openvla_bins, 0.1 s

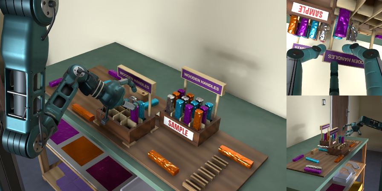R -42 9 1135, 57 10 81, -59 -63 50, 40, tips 0 -29 152, 24 14 152, -25 14 152. Base. Camera 834, 2 -84 -55

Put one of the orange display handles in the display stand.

133 126 125 151 141 143 71 128 128 128 128 128 128 128 128 128 128 128 128
